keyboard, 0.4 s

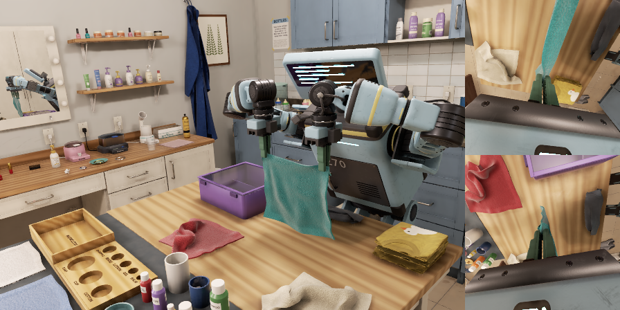R 87 335 1175, 0 100 0, 76 0 64, 5. L 239 335 996, -1 100 -1, 77 1 64, 5. Base. Camera 619, -2 27 96, 100 7 0

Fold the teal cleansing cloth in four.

R> d3 r11 w3 x1 L> d3 r10 w3 x1
